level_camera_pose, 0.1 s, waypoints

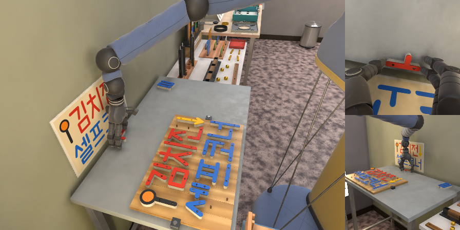R -270 698 754, -10 99 2, -14 1 -99, 92, tips 0 -54 177, 15 62 178, -15 59 178. Base. Camera 724, -3 62 78, 100 5 0
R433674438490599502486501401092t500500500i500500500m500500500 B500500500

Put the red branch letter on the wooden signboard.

R438664439490599503475500403078t500511499m500487500
